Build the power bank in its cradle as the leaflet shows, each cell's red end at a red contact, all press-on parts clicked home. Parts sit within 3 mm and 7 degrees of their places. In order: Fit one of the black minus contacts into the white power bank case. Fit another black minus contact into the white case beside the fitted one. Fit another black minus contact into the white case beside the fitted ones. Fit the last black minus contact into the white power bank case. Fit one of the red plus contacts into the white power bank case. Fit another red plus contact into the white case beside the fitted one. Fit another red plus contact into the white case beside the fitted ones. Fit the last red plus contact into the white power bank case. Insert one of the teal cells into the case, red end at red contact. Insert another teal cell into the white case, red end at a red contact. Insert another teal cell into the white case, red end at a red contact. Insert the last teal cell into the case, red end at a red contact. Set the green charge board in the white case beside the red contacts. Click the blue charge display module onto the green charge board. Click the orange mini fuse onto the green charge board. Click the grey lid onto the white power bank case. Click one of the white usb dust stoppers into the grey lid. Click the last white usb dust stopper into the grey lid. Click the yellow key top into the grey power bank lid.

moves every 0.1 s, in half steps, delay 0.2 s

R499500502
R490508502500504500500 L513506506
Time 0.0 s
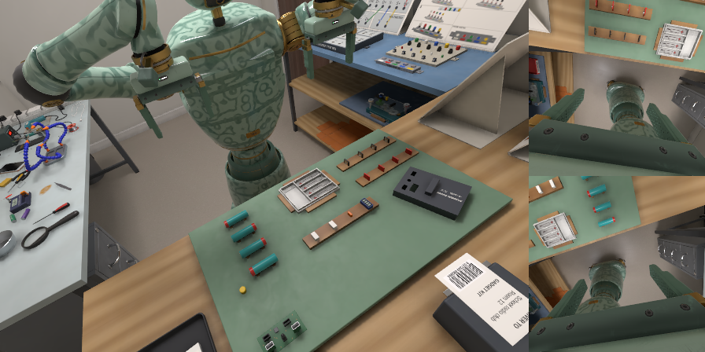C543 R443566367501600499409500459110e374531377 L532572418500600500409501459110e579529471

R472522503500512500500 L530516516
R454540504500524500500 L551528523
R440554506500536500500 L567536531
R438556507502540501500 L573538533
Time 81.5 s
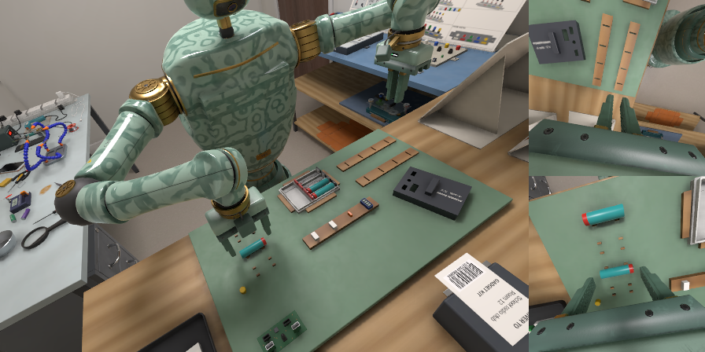C543 R469619321500600500587500549079e398572326 L567589396500600500451500587014e597554458

hold
hold
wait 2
R500508500
R500518500500502500500
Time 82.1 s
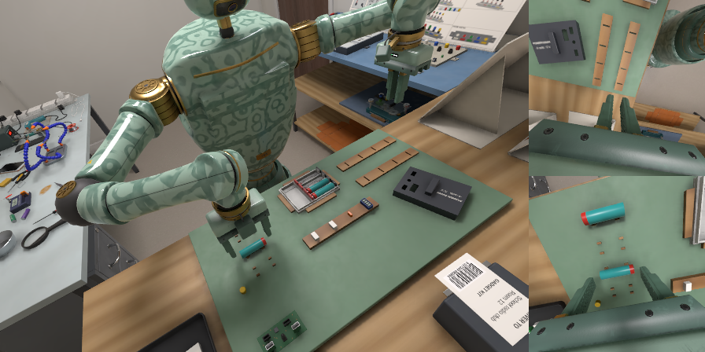C543 R469620321500600500587500549079e398572326 L567589396500600500451500587014e597554458

R500518500
R500512500
hold
hold
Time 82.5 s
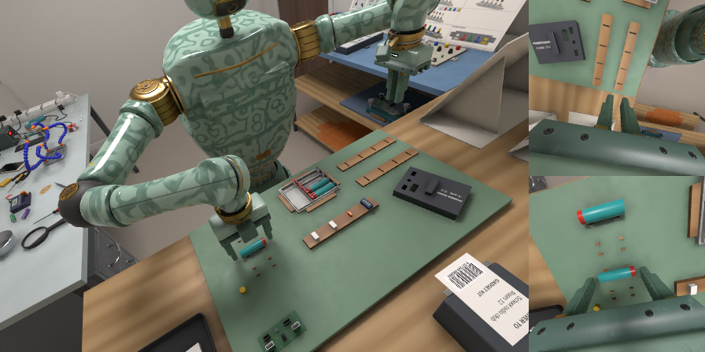C543 R469623321500600500587500548079e398574326 L567589396500600500451500587014e597554458

R499498502500500500460
R499500502500500500460
R499500502500500500460
R499500502500500500490
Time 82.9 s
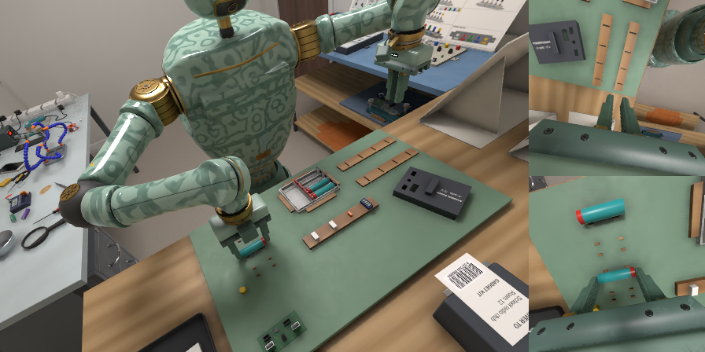C543 R469623321500600500587500548063e398574326 L567589396500600500451500587014e597554458

R499500502500500500490
R499500502500500500490
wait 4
R502474505
R507448511500494500500
R523442524500468500500
R533454539500440500500
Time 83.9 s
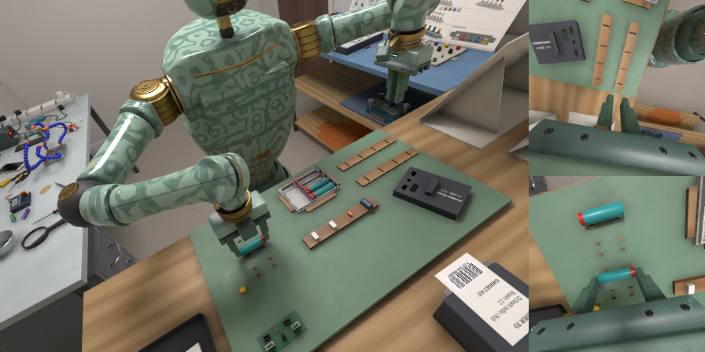C543 R470620322500600500587500549063e398574326 L567589396500600500451500587014e597554458

R539472545500426500500
R539488545500424500500
R535498543500424500500
R531498538501422498500
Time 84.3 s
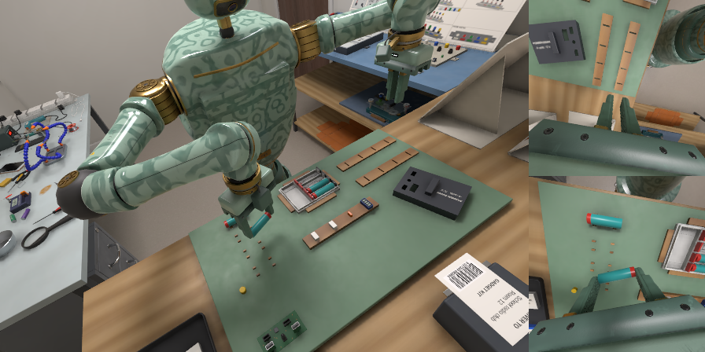C543 R477612330500600500558501582063e405566324 L567589396500600500451500587014e597554458

R530498536503422499500
R529500535500424500500
R529498535501424498500
R527498534501422498500e533492503
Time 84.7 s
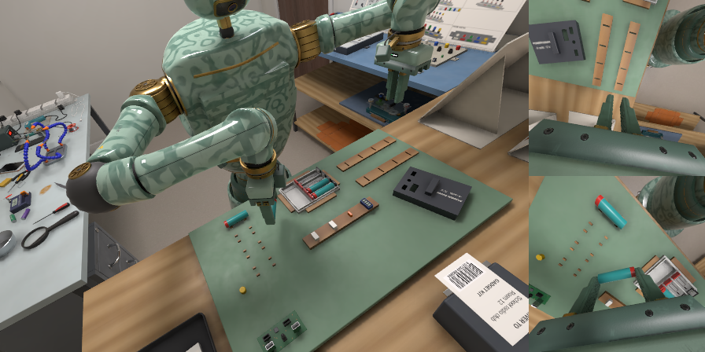C543 R484612338500600500503500600063e413563324 L567589396500600500451500587014e597554458

R528498532500422500500e537492503
R527500534502424501500
R526500531502424501500
R528498532501422498500
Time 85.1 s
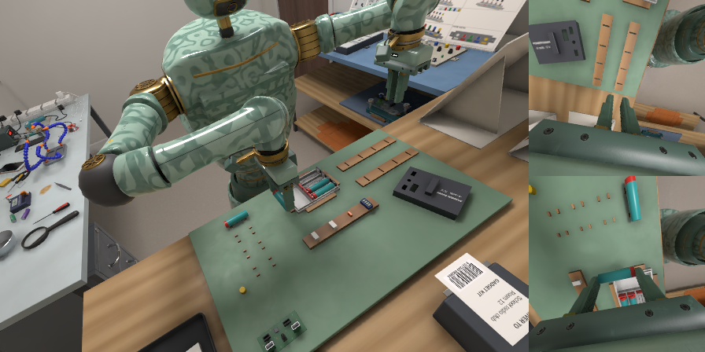C543 R491612345500600499447500585063e421560324 L567589396500600500451500587014e597554458

R527498534501422498500
R528498536501422498500
R530498536500424500500
R533498539500424500500
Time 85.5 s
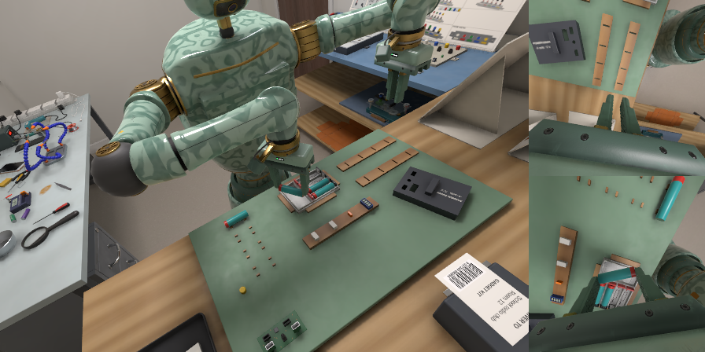C543 R497612352500600500409500541063e429556326 L567589396500600500451500587014e597554458

R536498541502424501500
R537502544502424501500
R535516540501432498500
R529530535501440498500e538516514
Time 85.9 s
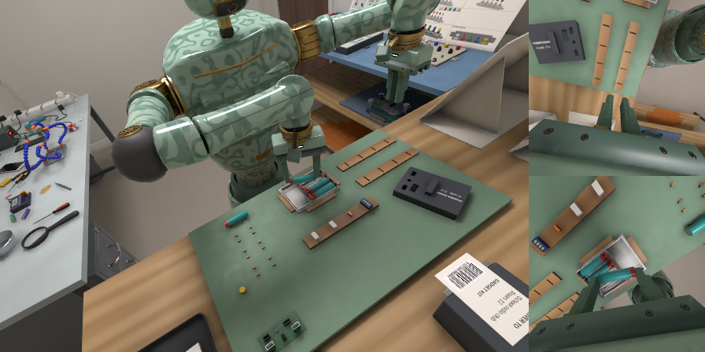C543 R504612361499600500401499485063e439553329 L567589396500600500451500587014e597554458

R516532521501464498500
R504526509
R499514502
R500504500
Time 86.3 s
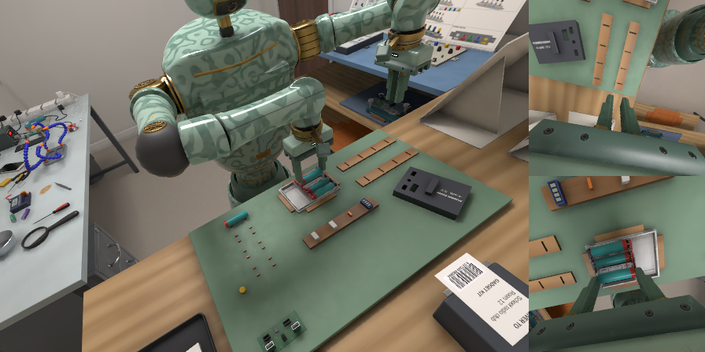C543 R509618367500600500413500451063e447554332 L567589396500600500451500587014e597554458

hold
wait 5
R502500501
R502504501
R502506501
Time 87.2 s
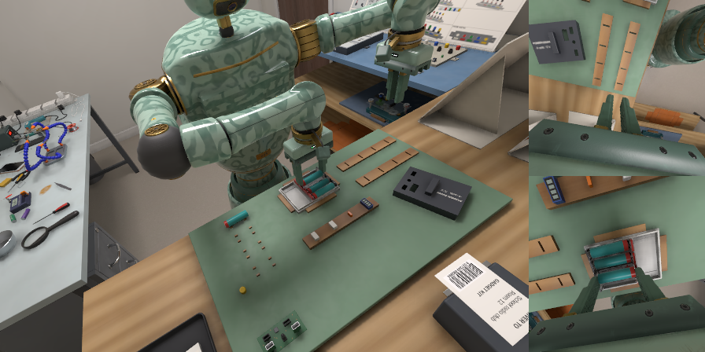C543 R510619367500600500412500452063e447556332 L567589396500600500451500587014e597554458

R500508500
R500508500
R499506502
hold
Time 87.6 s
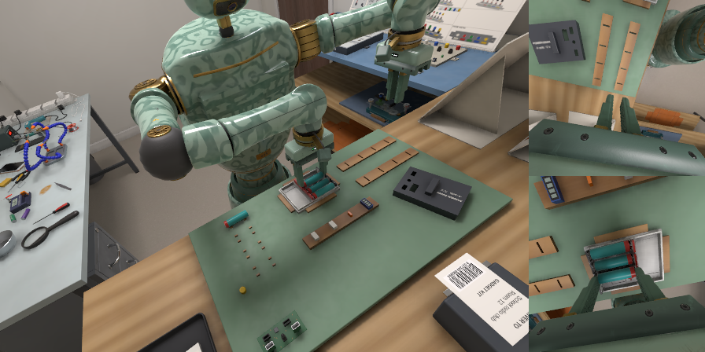C543 R510621367500600500413500452063e447556332 L567589396500600500451500587014e597554458

R499500502
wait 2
R499500502499500502510
R499500502499500502509
hold
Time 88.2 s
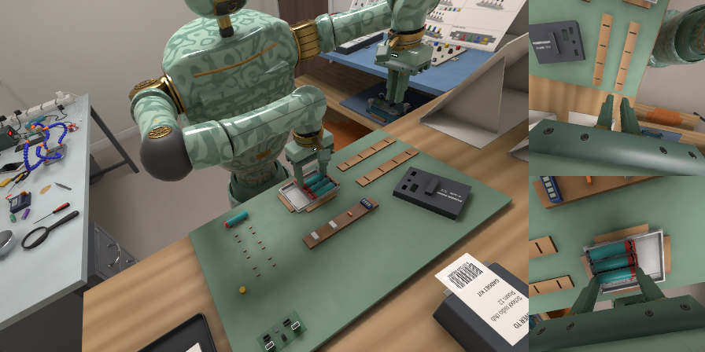C543 R510621367501600500412501452063e447557332 L567589396500600500451500587014e597554458

hold
R495490497
R485468494
R460462485500500500503
